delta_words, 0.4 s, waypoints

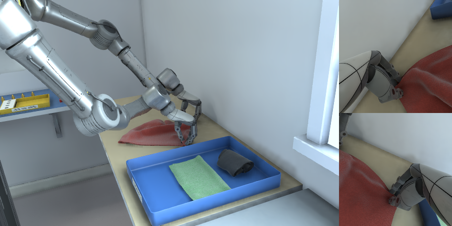R 37 553 1092, 2 100 0, 100 -1 -8, 5, tips 16 35 135, 25 57 136, 7 55 136, -11 51 132. L 77 554 1298, 2 100 0, -99 2 14, 14, tips 14 -23 134, 24 -55 135, 6 -52 135, -11 -51 131. Base. Camera 571, -2 37 93, 100 6 0

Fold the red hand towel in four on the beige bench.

R down 5 near 1 tipaway 0 close 5t503525492i497487495m499493496r500500500 L left 1 down 6 tipaway 0 close 14t503472494i498512496m499508497r500500500 B500500500
